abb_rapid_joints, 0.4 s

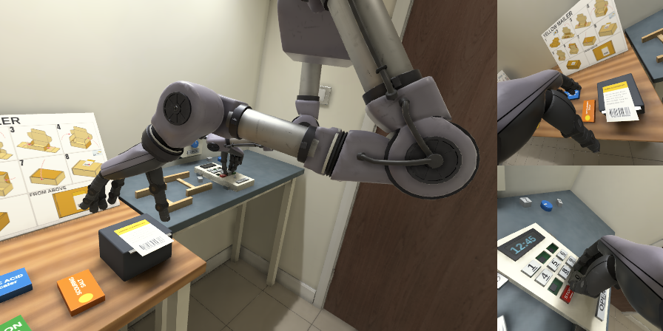R joints -12 -5 91 -40 -92 112, 277 -345 48, -1 -1 -100, -33 -94 1, 22, tips 15 28 125, 22 65 126, 5 64 126, -12 42 57, -28 40 52. L joints -42 14 139 3 -60 12, 260 300 188, 0 0 -100, -100 0 0, 96, tips 15 12 123, 26 -105 124, 5 -106 125, -16 -106 122, -40 -102 103. Torso joints 698. Base. Camera -12 673 443, 19 -93 -32, -96 -24 13
T_ROB_R: MoveAbsJ [-12.4,-5.2,90.7,-40.2,-92.4,112.3], vmax, fine, tool0;
T_ROB_R: g_MoveTo 21.5;
T_ROB_R: Set_thumb [15.0,27.6,125.2];
T_ROB_R: Set_index [22.0,64.6,126.0];
T_ROB_R: Set_middle [5.0,63.7,125.7];
T_ROB_R: Set_ring [-11.7,41.9,56.9];
T_ROB_R: Set_little [-27.7,40.1,51.9];
T_ROB_L: MoveAbsJ [-41.9,13.5,139.0,3.0,-59.9,11.8], vmax, fine, tool0;
T_ROB_L: g_MoveTo 96.0;
T_ROB_L: Set_thumb [15.0,12.0,123.1];
T_ROB_L: Set_index [25.9,-105.4,124.4];
T_ROB_L: Set_middle [5.0,-106.2,125.3];
T_ROB_L: Set_ring [-16.1,-106.3,121.7];
T_ROB_L: Set_little [-39.7,-102.0,103.2];
Set_torso [698.3];
Set_base [0.0,0.0,0.0];

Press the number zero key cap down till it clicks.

T_ROB_R: MoveAbsJ [-12.4,-5.2,89.9,-40.1,-91.8,112.8], vmax, fine, tool0;
T_ROB_R: g_MoveTo 26.7;
T_ROB_R: Set_thumb [15.3,24.3,124.8];
T_ROB_R: Set_index [22.1,68.3,125.9];
T_ROB_R: Set_middle [5.0,67.6,125.6];
T_ROB_R: Set_ring [-11.6,41.9,56.8];
T_ROB_R: Set_little [-27.5,40.2,51.8];
T_ROB_L: MoveAbsJ [-42.0,13.6,139.0,3.0,-59.8,11.9], vmax, fine, tool0;
Set_base [-0.1,-0.2,0.0];
